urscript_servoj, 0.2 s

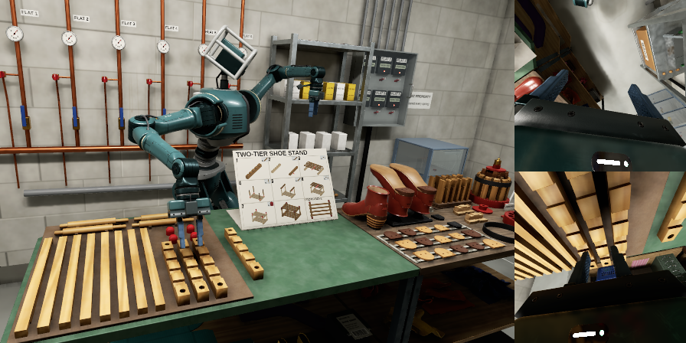R joints 103 108 -113 81 -103 56 -153, 293 -736 96, 28 -30 -91, 74 67 0, 38. L joints -18 126 34 104 126 -92 31, 390 334 363, 0 0 -100, 0 100 0, 110. Torso joints 395. Base. Camera 738 -1516 578, -31 91 -28, 94 34 7
servoj([1.8009, 1.8799, -1.9772, 1.4223, -1.7983, 0.9856, -2.6780]) # right
rq_move(168) # right
servoj([-0.3128, 2.1973, 0.5982, 1.8077, 2.1953, -1.6141, 0.5389]) # left
rq_move(0) # left
set_torso([0.395])
set_base([0.000, 0.000, 0.0000])

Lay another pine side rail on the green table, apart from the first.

servoj([1.7924, 1.8696, -2.0082, 1.4108, -1.7892, 0.9488, -2.6719]) # right
servoj([-0.3135, 2.1985, 0.5986, 1.8071, 2.1958, -1.6138, 0.5389]) # left
set_base([0.000, 0.000, 0.0003])
